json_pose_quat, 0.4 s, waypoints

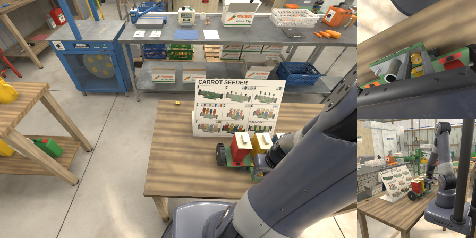R 282 -164 86, 6 -1 -100, 12 99 0, 25. Base. Camera 17 156 716, 65 2 -76, 4 -100 0
{"arm": {"position": [0.282, -0.164, 0.086], "rotation": [0.033, 0.061, 0.998, -0.001], "gripper": 0.025}, "base": [0.000, 0.000, 0.000]}

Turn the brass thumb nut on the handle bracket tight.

{"arm": {"position": [0.283, -0.165, 0.087], "rotation": [0.030, 0.490, 0.871, 0.019], "gripper": 0.020}}
